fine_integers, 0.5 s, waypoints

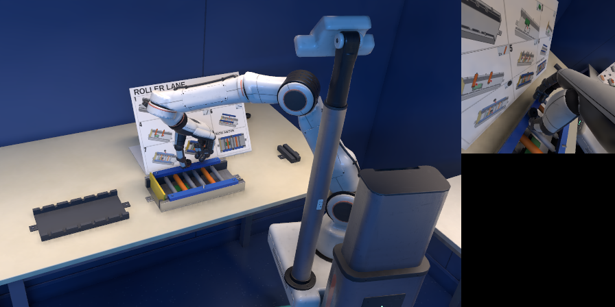R 429 406 73, 0 1 -100, 50 -86 0, 50, tips 16 28 177, 33 99 178, 9 99 177, -14 57 94, -31 55 85. Base. Camera -1006 612 1054, 81 -19 -55, -18 -98 7
42890,40646,7264,-30279,-8197,-46,4962,1570,2832,17698,3331,9950,17804,930,9898,17747,-1431,5723,9388,-3068,5506,8498,0,0,0

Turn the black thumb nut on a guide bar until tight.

45559,41385,7276,-30316,-8144,-94,3860,2389,4025,17576,3329,9951,17803,928,9900,17744,-1435,5734,9327,-3011,5559,8453,10,12,-5
